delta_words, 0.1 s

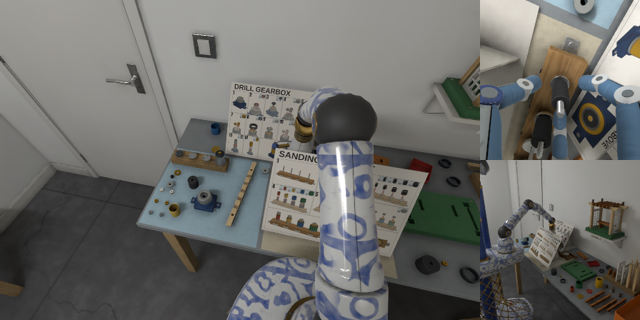R 211 700 544, 1 100 1, 37 -1 93, 51, tips 0 -34 147, 29 17 147, -29 17 146. Base. Camera 780, 0 78 63, 100 0 0

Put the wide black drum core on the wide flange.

R up 5 close 1t500500500i500500500m499500500
